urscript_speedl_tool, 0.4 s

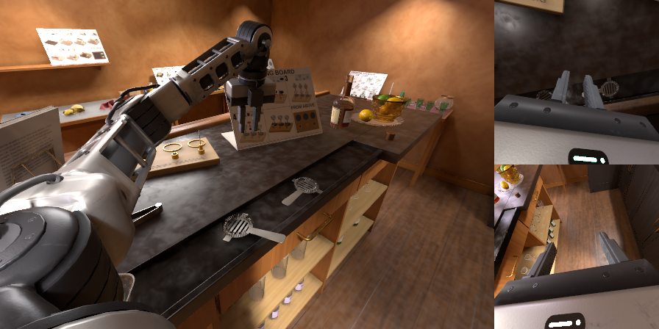R 519 131 66, 55 53 65, 76 0 -64, 76. L 3 207 563, -6 99 16, 95 0 32, 26. Base. Head 48 30. Camera 378, 0 50 87, 100 0 0

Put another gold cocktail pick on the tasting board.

speedl(in_tool([0.000, 0.000, 0.000, 0.00, 0.00, 0.00]), a=5) # right
rq_move(78) # right
speedl(in_tool([0.000, 0.000, 0.000, 0.00, 0.00, 0.00]), a=5) # left
rq_move(195) # left
set_base([-0.227, 0.000, -0.003])
set_head([0.00, 0.00])
